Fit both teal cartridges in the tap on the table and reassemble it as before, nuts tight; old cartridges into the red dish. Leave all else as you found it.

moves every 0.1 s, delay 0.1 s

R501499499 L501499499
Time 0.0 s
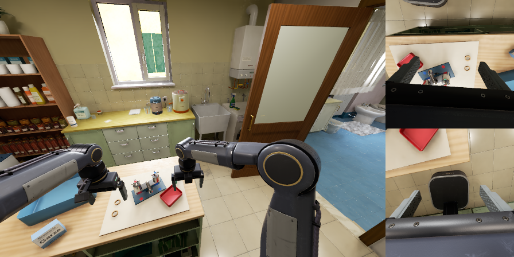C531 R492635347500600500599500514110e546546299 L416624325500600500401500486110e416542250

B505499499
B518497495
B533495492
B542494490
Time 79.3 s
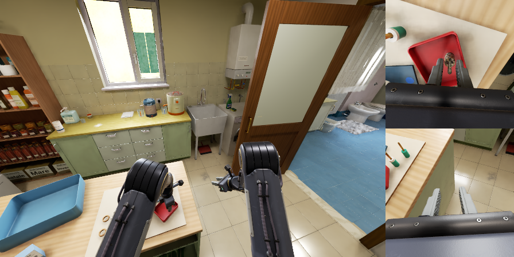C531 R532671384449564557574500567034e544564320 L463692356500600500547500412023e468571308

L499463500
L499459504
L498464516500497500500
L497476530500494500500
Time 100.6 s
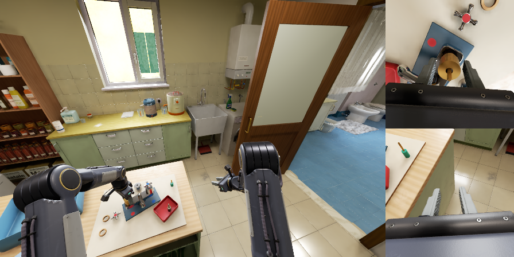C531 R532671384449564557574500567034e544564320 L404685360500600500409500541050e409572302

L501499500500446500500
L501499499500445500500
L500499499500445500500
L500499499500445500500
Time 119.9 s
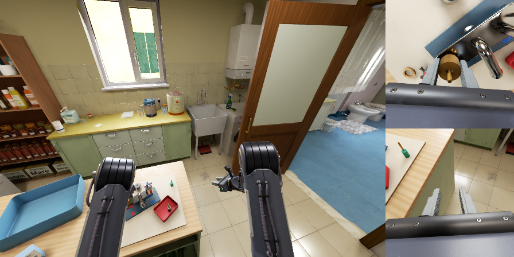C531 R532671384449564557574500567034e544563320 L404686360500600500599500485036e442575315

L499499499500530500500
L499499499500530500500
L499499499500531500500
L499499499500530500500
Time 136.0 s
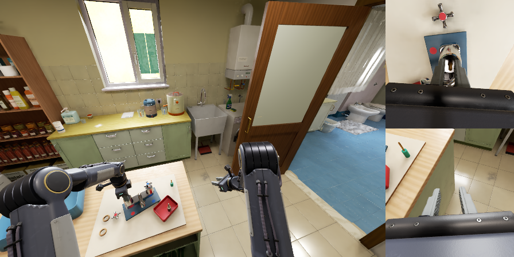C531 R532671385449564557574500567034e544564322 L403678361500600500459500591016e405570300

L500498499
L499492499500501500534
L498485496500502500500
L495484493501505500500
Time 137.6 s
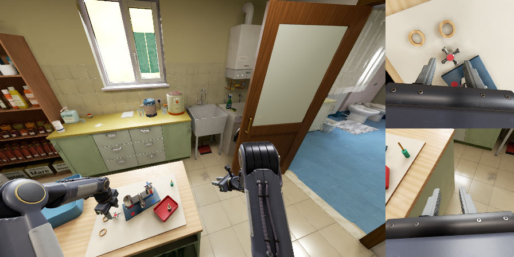C531 R532671384449564557574500567034e545564320 L389690346500600499506501600050e394574292

hold
hold
L501503499
L501508499
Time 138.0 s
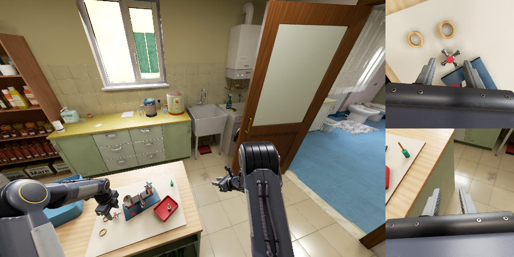C531 R532671384449564557574500567034e544563320 L389691346500600500506500600050e394575293

L500515499
L500519500
L501516500
L501511499501500500460
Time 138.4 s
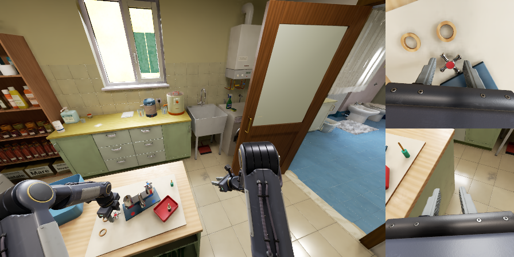C531 R532671384449564557574500567034e545564320 L389698346500600499506501600050e393579295

L500505499501500500460
L500502499500500500460
L501500500500500500460
L501500499500500500466
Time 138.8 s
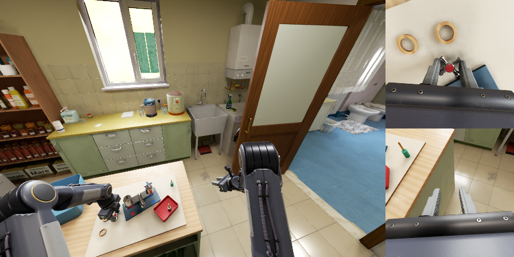C531 R532671384449564557574500567034e544564320 L388701346500600500506500600032e393581296

hold
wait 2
L501497499
L501485499
L501470500
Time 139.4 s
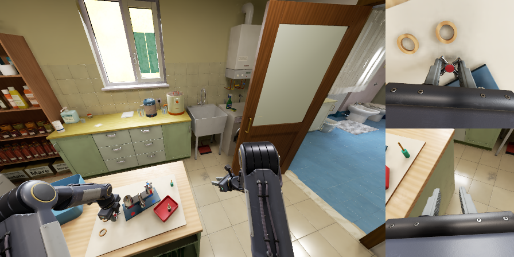C531 R532671384449564557574500567034e545564320 L389700346500600500506500600030e393581296

L503456502
L506449505
L515450512500502500500
L524454519500505500500
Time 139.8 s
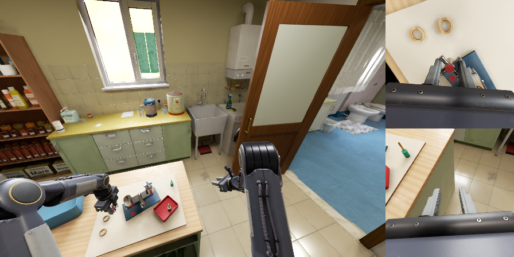C531 R532671384449564557574500567034e544564320 L390681348500600500506500600030e395571290

L529459524500507500500
L529466524500506500500
L522485517500504500500
L513504509500502500500
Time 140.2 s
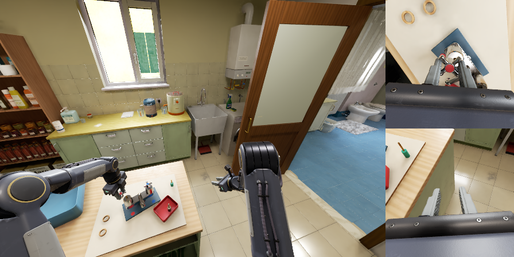C531 R532671384449564557574500567034e544564320 L402665358500600500515500599030e402565290

L504509503500501500500
hold
hold
hold
hold
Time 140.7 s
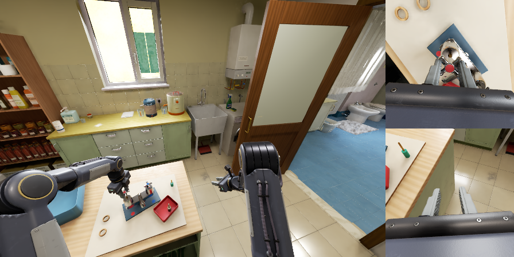C531 R532671384449564557574500567034e544564320 L404668360500600500516500599030e403567293

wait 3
L501502499
L501504499
L501506499
L501507499
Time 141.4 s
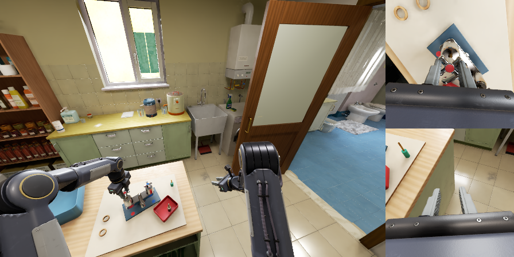C531 R532671384449564557574500567034e544564320 L404669360500600500516500599030e403567293

L500507499
L500505500
L501504499
L501501498
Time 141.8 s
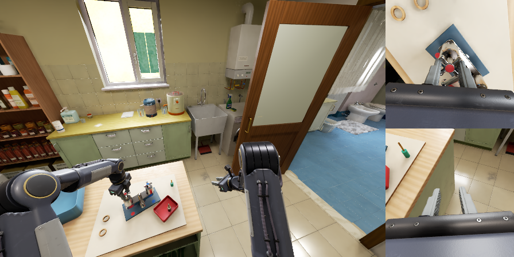C531 R532671384449564557574500567034e544564320 L404672360499600500516500599030e402569295

hold
hold
L501504498
L501509498
L501513498
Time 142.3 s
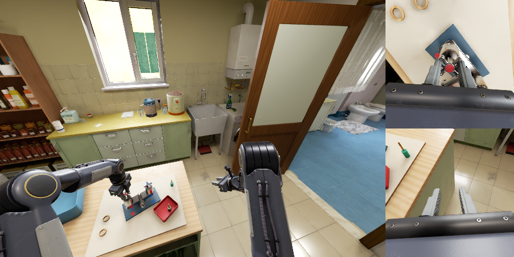C531 R532671384449564557574500567034e544563320 L404673360499600500516500599030e402569295

L501513498
L501517498
L501521498
L501521498
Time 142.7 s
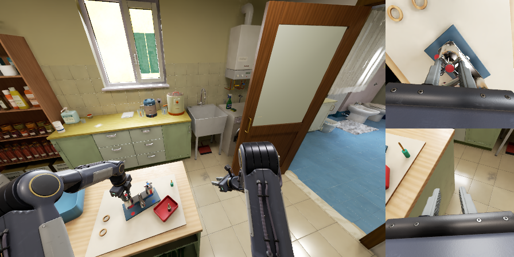C531 R532671385449564557574500567034e544564321 L404675361499600501516499599030e402571297

L501521497499499499500
hold
hold
hold
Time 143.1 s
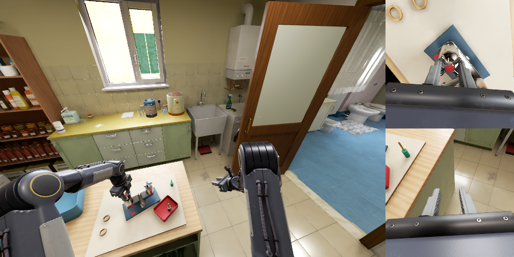C530 R532671385449564557574500567034e544564322 L403675361499600501515499599029e401571298

hold
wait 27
L501515498
L501509498
L501504498
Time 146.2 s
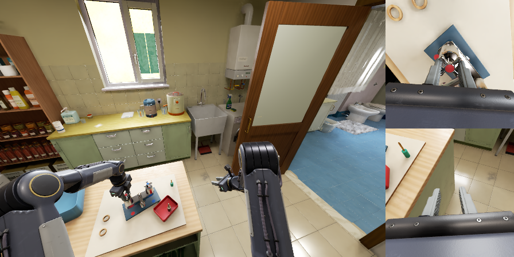C531 R532671385449564557574500567034e544564321 L404675361499600501515499599029e402571297

L501500498499500499520
L501499498
hold
hold
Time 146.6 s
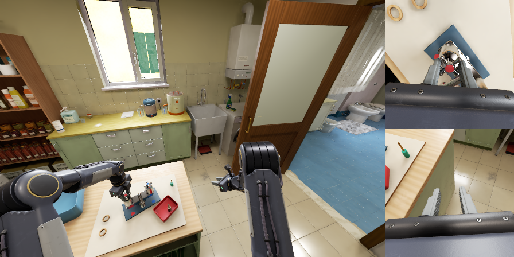C531 R532671384449564557574500567034e544563320 L404675360499600501515499599041e402570296

hold
hold
R498500498 L500498499
R488500495 L501486499
R475499492 L502474500500501500514
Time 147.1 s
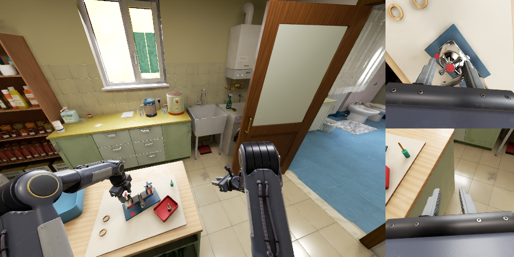C531 R532671384449564557574500567034e544563320 L404675360500600500515500599049e402570296

R462499488 L506472503500505500500
R454499485e473495492 L512478507500509500500
R451499484e468496491 L516486511500514500500
R450499484e468497490 L518492513500517500500
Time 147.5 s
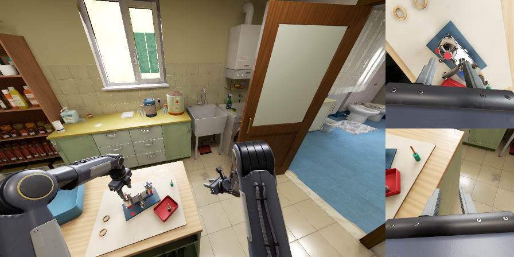C531 R517671380449564557575500567034e537561317 L407664361500600500522500598049e404566293

R449499484e467498488 L521496513500519500500
R450499484e465499487 L521497514500519500500
R449498483e464500484 L522496514500519500500
R450499484e464501483 L521497514500519500500
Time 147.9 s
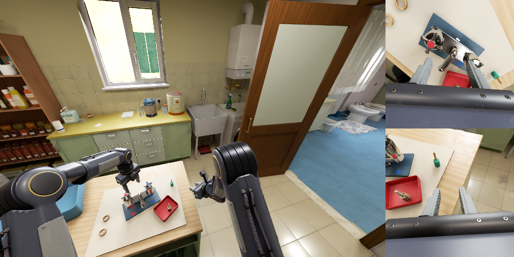C531 R495670373449564557575500567034e523559311 L415662367500600500547500588063e406569297

R451499484e464503481 L522497514500519500500
R451498484e465503479 L521496514500518500500
R450498484e466505477 L520497512501518500500
R450498484e467506475 L515500510501517500500
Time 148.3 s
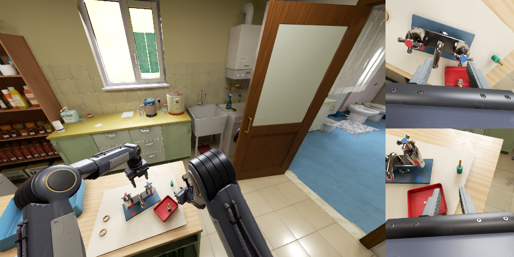C531 R474670366449564557575500567034e507560303 L424661374500600499570500572063e409572303

R450498484e469508474 L511509507500511500500
R451498485e471509475 L508516504
R449499484e472510474 L505513502
R450499485e473513475
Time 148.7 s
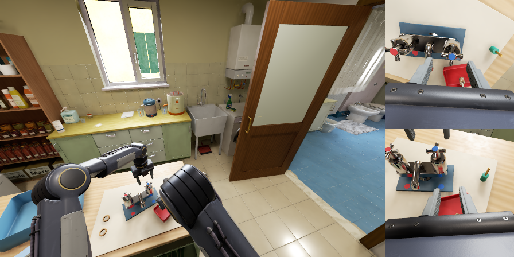C531 R452669360449564557575500567034e494563291 L429664378500600499581500559063e411576307

R452503491e475517481
R454507497500499500500e476522490
R465511504e482522500
R478510508e489518506
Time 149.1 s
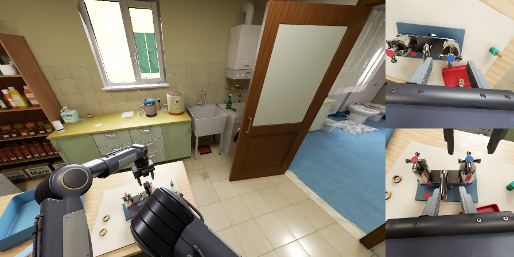C531 R431671356449564557574500567034e483569283 L429665378500600500581500559063e412577308

R491506507e495511507
Re499503504
hold
hold
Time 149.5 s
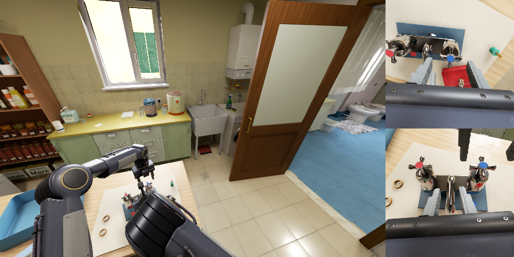C531 R425674359449564557574500567034e480574284 L429665378500600500581500559063e412577307

hold
hold
R502499499
R503499499
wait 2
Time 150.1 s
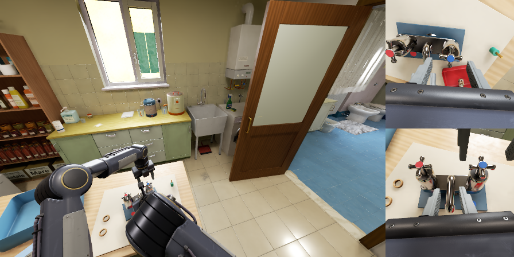C531 R425674359448564557574500567034e480574284 L429665378500600500581500559063e412577307

hold
R496508506
R490517512 L501500499
R487523516 L501504501
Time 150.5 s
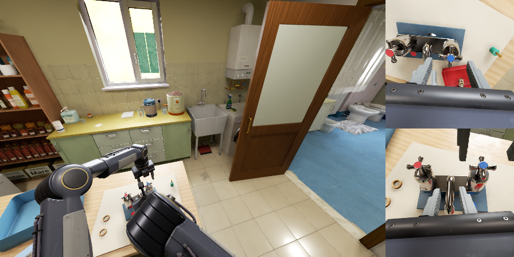C531 R424676361449564557574500567034e479575285 L429665378500600500581500559063e412577308

R487522516 L501510501500501500500
R488518515 L502516500
R491512511 L502520499
R496510505 L501516499
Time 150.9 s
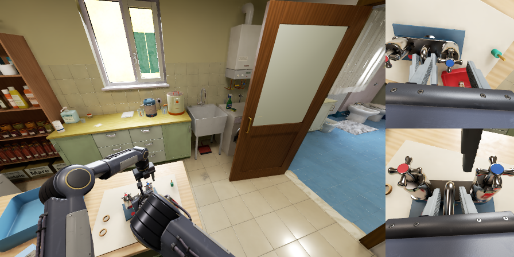C531 R418685367449565557574500567034e476586291 L430671378500600500581500558063e412579309

R500513501 L501510499501500501460
R501514499 L501505499501500501460
R504519498499501499500 L501503500500500500460
R506520497
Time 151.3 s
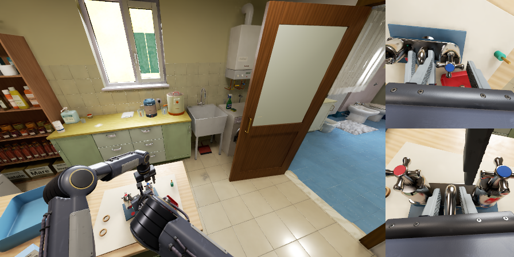C531 R416687369447562558574500568034e474591293 L429675379500600500581500558063e411581311

hold
L500499500500500500460
L500499500500500500490
L500499500500500500490
L500499500500500500490
hold
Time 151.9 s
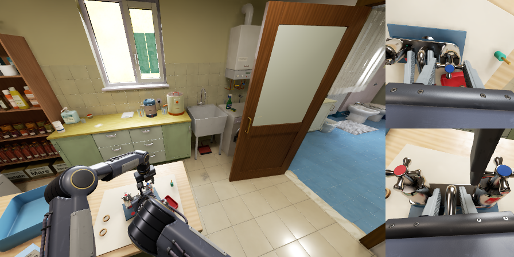C531 R416687370446560559574500567034e473592292 L429675379500600500581500559049e411582311

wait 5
L500499501
hold
hold
L500494501
L500489501
L500486500
L500486500
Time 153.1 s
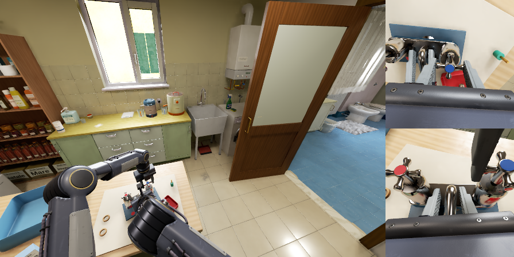C531 R416687370446560559574500567034e473592292 L429673379500600500581500559049e411581311

L500485500
R506519497 L502485501500499500500
R507513497 L504486502500495500500
R507504497 L506491504500490500500
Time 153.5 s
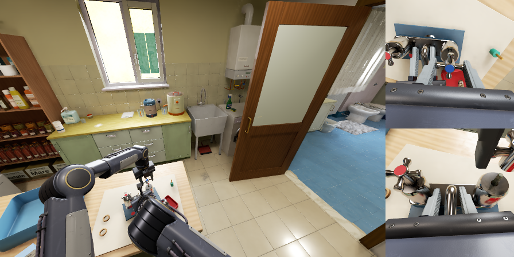C531 R416687369447561559574500567034e473592292 L429667379500600500580500560049e412578309

R506496497 L507497507500485500500
R504487496 L509501507500482500500
R509478489 L510502507500481500500
R517474480 L511502507500482501500
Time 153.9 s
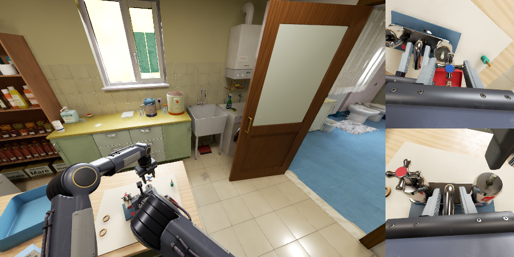C531 R418683367449564557574500567034e476587291 L433666382500600500564500576049e416578310

R524471474 L510503508500482501500
R529471473 L510503508501481500500
R538477481 L510504508501481500500
R548485492 L510504508501481500500
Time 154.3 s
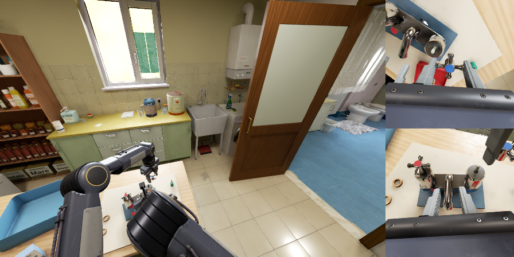C531 R429672357449564557574500567034e481573284 L436668386500600500541500591049e420580314

R553493504 L511504508500481500500
R553498511e525487524 L509504508500481500500
R552501514 L508504508500482500500
R553501515 L508505506500482500500
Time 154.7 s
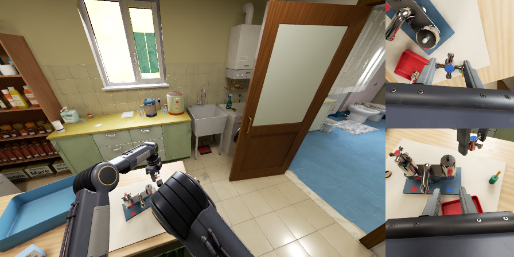C531 R451669359449564557574500567034e492563289 L440670389500600500513500599049e425583317

R553501515 L508507505500481500500
R552501515e532496527 L507510505501482500500
R553501515e533498526 L506521505501487500500
R552501515e535499525 L507534505500494500500
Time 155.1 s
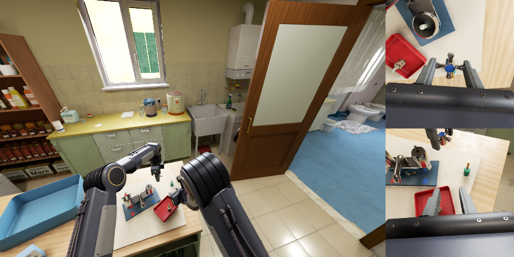C531 R473670366449564557574500567034e505560301 L443674392500600500487500599049e429587319

R553501515 L505546503
R553501515 L501550501
R553500514e537502519 L499543499
R551500514 L500531499
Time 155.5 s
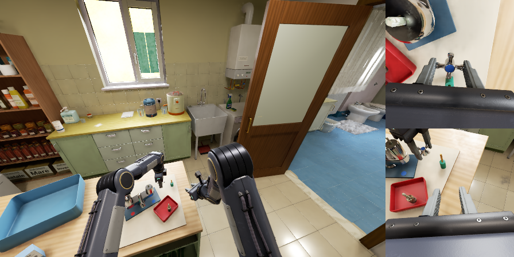C531 R495670373449564557574500567034e521559310 L444693393500600500484500599049e431598324

R552501514 L500519499
R552501515e533506513 L500511499
R552500515e529508511
R548500514e526508510
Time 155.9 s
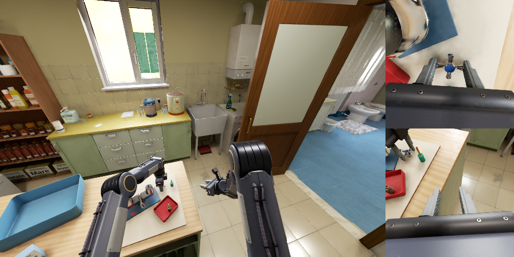C531 R517671379449564557574500567034e536561316 L444701394500600500484500599049e431605325

R539501511e520508508
R527500507e513506506
R515500503
hold
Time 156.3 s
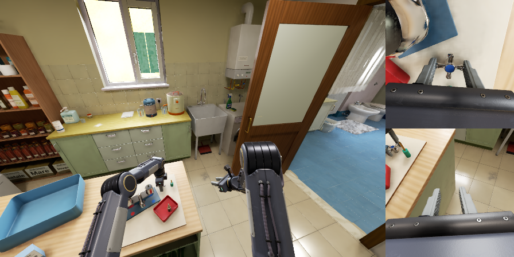C531 R532671384449564557574500567034e545563319 L444701394500600500484500599049e431605325

hold
hold
hold
hold
R498499499
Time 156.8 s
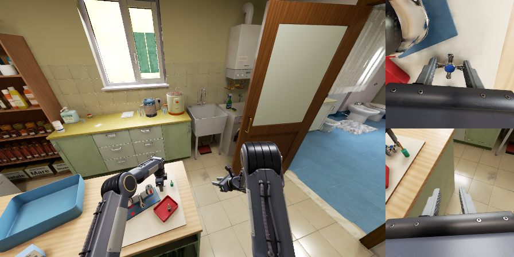C531 R533671384449564557574500567034e546563320 L444701394500600500484500599049e431605325

hold
hold
hold
L500501499500499500514
hold
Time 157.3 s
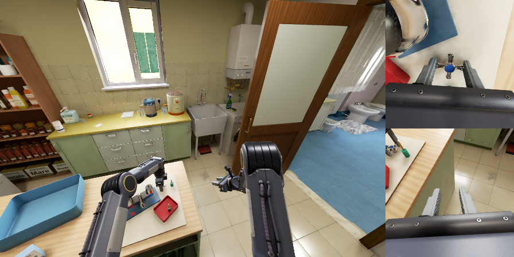C531 R532671384449564557574500567034e545563320 L444701394500600500484500599049e431605325

L500501499500500500500
hold
hold
L500498499
R493499497 L500491499
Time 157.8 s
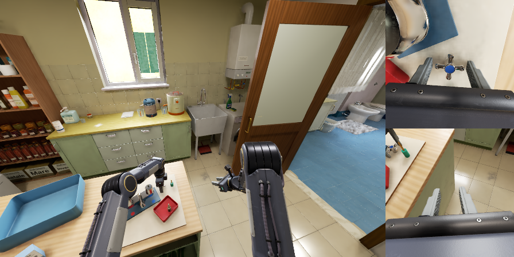C531 R532671384449564557574500567034e545563320 L444701393500600500484500599063e431605325

R481499494 L500477499
R468498490 L498468497500497500496
R458498486 L495468494500492500500
R451498484e470496492 L493473492500487500500
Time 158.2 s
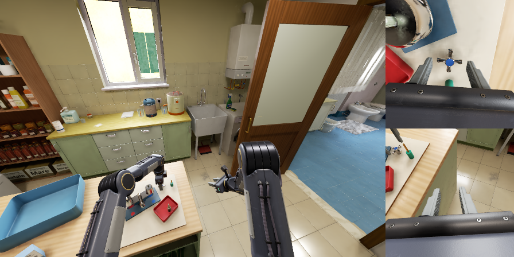C531 R525671382449564557574500567034e542562318 L444694393500600500482500598063e431599324

R448499483e465497491 L492478491500483500500
R448499484e465498490 L492483491500481500500
R449498484e466498488 L492484491500481500500
R450498484e464500486 L492484490500481500500
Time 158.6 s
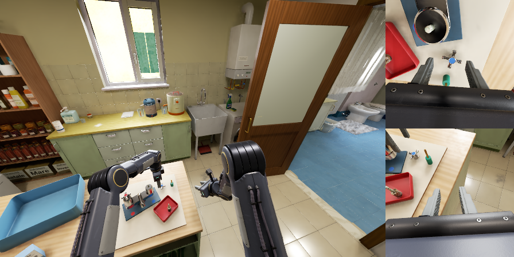C531 R504671376449564557574500567034e529560314 L441684390500600500460500592059e429590321

R450498484 L491483489500481500500
R450498484 L490483489500481500500
R450498484 L491483490500481500500
R451498484 L491484490500481500500
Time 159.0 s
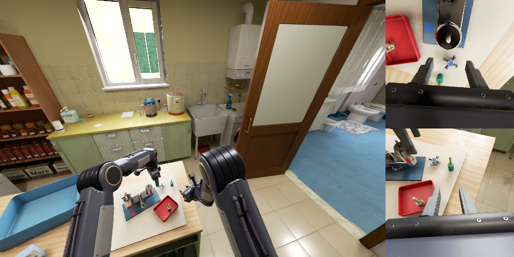C531 R482670369449565557574500567034e514559307 L437677386500600500435500576059e427582317

R450498485e464506476 L492484490500481500500
R450498485 L491483490500481500500
R450498484 L492483490500481500500
R451499484 L493485491500481500500
